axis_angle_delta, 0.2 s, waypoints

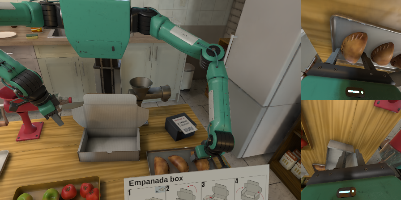R 513 -122 164, -17 25 -95, -84 -54 0, 30. L 594 493 19, -37 -6 -93, 16 -99 0, 71. Base. Camera 1142 188 717, -82 8 -57, 6 100 7

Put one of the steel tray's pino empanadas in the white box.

right position: 0.1 0.1 0.0; rotation: -0.03 -0.45 0.89 0.3
left position: 0.0 0.0 -0.1; rotation: 0.68 -0.68 0.26 0.6; gripper: 6.6
base: 0.0 0.0 0.0
